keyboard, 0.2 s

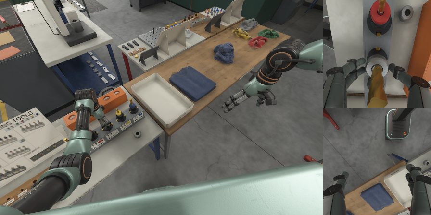R 337 455 326, 0 100 0, -99 0 -16, 126, tips 0 -75 146, 12 74 147, -12 74 147. L -345 712 392, 0 100 -1, -64 1 77, 52, tips 0 35 145, 12 -34 146, -12 -34 147. Base. Camera 875, 0 82 57, 100 0 0

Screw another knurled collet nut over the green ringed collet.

L> r1 z2 thumb 0 1 0
